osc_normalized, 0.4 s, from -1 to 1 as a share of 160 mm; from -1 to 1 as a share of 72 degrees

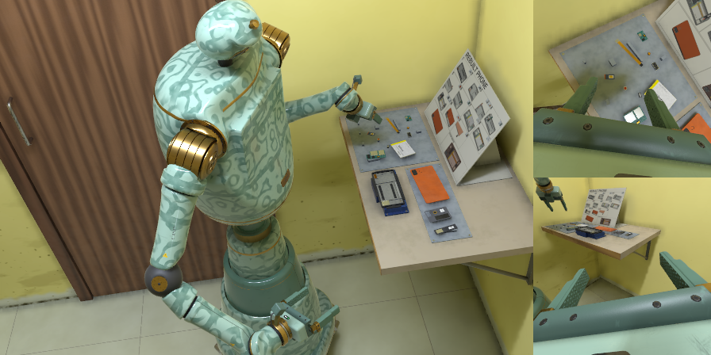R 322 -270 912, 46 88 -7, 87 -43 24, 110. L 250 469 942, 20 57 -80, 96 -29 4, 74. Base. Camera 741 -1170 2285, -36 64 -68, 92 37 -14

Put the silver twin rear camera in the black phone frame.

[0.000, 0.000, 0.000, 0.000, 0.000, 0.000, -1.00, 0.336, 0.193, -0.164, -0.167, 0.090, -0.134, 0.56, 0.000, 0.000, 0.000]
